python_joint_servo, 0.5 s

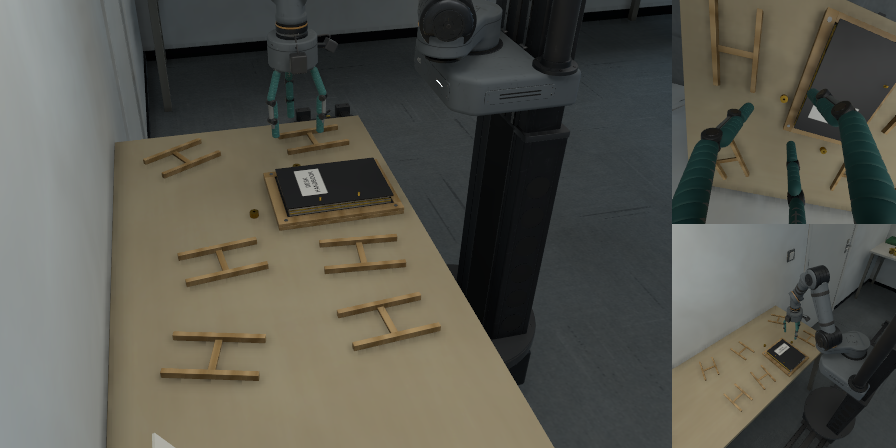R joints -49 66 26 125 -8 34 -85, 450 33 112, 0 0 -100, -87 50 0, 94. Torso joints 774. Base. Camera 686 1379 814, -19 -79 -58, -97 24 0
arm.servo_j([-0.857, 1.148, 0.451, 2.186, -0.148, 0.587, -1.489])
arm.gripper.move(0.094)
torso.move(0.774)
base.move(0.000, 0.000, 0.000)

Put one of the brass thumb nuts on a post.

arm.servo_j([-0.850, 1.138, 0.427, 2.183, -0.157, 0.619, -1.495])
torso.move(0.748)
